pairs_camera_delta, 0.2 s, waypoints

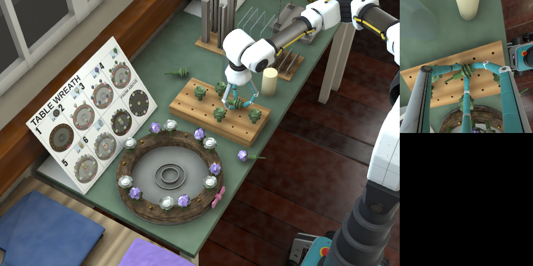R 127 -102 1846, 4 54 84, 23 82 -53, 32, tips 0 -20 198, 21 12 199, -19 12 199. Base. Camera 2229, -1 -62 -78

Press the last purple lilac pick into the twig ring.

position x=+0 y=+0 z=-1 rotation rx=+0.0 ry=+0.0 rz=+0.0 grip=-15 thumb thumb_x=+0 thumb_y=+6 thumb_z=-1 index index_x=-11 index_y=-6 index_z=-4 middle middle_x=+10 middle_y=-4 middle_z=-3 | base forward=+0 left=+0 turn_left=+0.0
